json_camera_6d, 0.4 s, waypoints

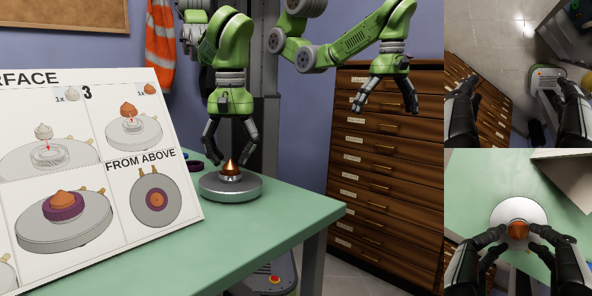R 19 20 656, 1 96 27, -99 -4 17, 36, tips 18 -26 147, 18 26 147, -18 26 146, -18 -26 147. L 457 -110 865, 1 96 26, -99 -2 10, 126, tips 18 74 147, 18 -74 147, -18 -74 147, -18 74 147. Base. Camera 270, -1 -96 -26
{"right": {"position": [0.019, 0.020, 0.656], "rotation": [-0.172, 0.264, -0.949, -0.985, -0.035, 0.169], "gripper": 0.036, "thumb": [0.018, -0.026, 0.147], "index": [0.018, 0.026, 0.147], "middle": [-0.018, 0.026, 0.146], "ring": [-0.018, -0.026, 0.147]}, "left": {"position": [0.457, -0.110, 0.865], "rotation": [-0.101, 0.262, -0.960, -0.995, -0.016, 0.101], "gripper": 0.126, "thumb": [0.018, 0.074, 0.147], "index": [0.018, -0.074, 0.147], "middle": [-0.018, -0.074, 0.147], "ring": [-0.018, 0.074, 0.147]}, "base": [0.000, 0.000, 0.000]}

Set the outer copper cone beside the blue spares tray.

{"right": {"position": [0.018, 0.036, 0.660], "rotation": [-0.171, 0.260, -0.950, -0.985, -0.033, 0.169], "gripper": 0.018, "thumb": [0.018, -0.015, 0.147], "index": [0.018, 0.015, 0.147], "middle": [-0.018, 0.016, 0.146], "ring": [-0.018, -0.016, 0.147]}, "left": {"position": [0.457, -0.110, 0.865], "rotation": [-0.101, 0.261, -0.960, -0.995, -0.016, 0.101], "gripper": 0.126, "thumb": [0.018, 0.074, 0.147], "index": [0.018, -0.074, 0.147], "middle": [-0.018, -0.074, 0.147], "ring": [-0.018, 0.074, 0.147]}, "base": [0.000, 0.000, 0.000]}
